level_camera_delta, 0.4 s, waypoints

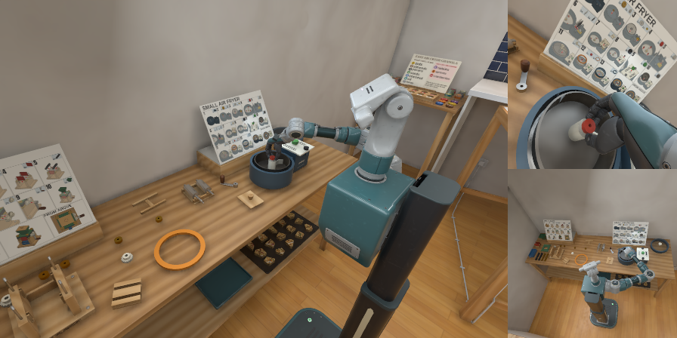R 128 685 1143, -3 100 0, -62 -2 78, 19, tips 9 29 124, 25 65 125, 5 60 124, -10 43 56, -22 42 51. Base. Camera 815, 3 55 83, 100 -5 0

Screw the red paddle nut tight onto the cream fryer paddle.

R500500499500500500513t504493500i500506500m500509501r500498503l500499503 B500500500
